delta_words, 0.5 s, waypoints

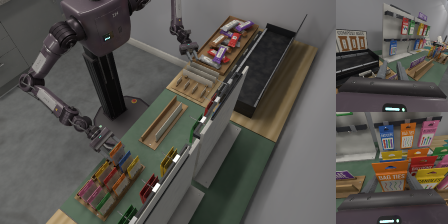R -248 1035 514, 75 42 -50, -55 0 -83, 76. L 150 974 1094, 28 6 -96, -96 0 -28, 26. Base. Camera 1153, 0 81 59, 100 0 0

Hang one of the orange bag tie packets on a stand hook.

R right 116 up 59 away 82 tipaway 0 close 2 L right 0 B500500500
